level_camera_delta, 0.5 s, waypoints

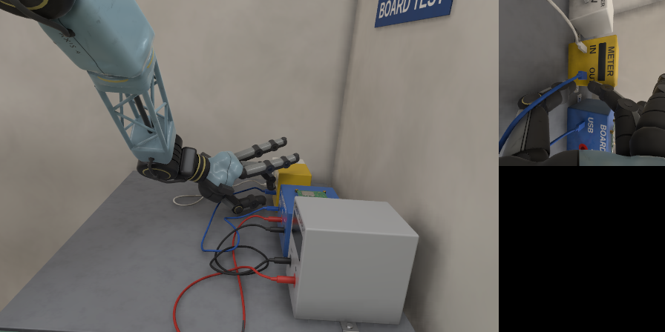R 58 324 861, 80 40 45, 46 -89 -2, 20, tips 0 -22 176, 30 125 157, 0 20 178, -30 116 164. Camera 378, 2 29 96, 100 -7 0

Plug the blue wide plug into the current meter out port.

R482456482497500507500t500500500i500500500m500500500r500505495
